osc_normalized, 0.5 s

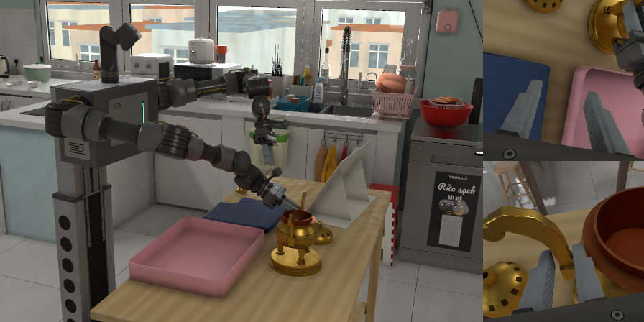R 761 103 156, 86 17 -49, 21 -98 2, 20. L 577 255 264, 36 -31 -88, 8 -93 36, 44. Base. Camera 1401 -1528 842, -45 85 -28, 88 47 2

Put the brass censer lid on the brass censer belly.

[-0.091, -0.019, 0.010, 0.000, 0.000, 0.000, 0.64, 0.000, 0.000, 0.000, 0.000, 0.000, 0.000, 0.19, 0.000, 0.000, 0.000]
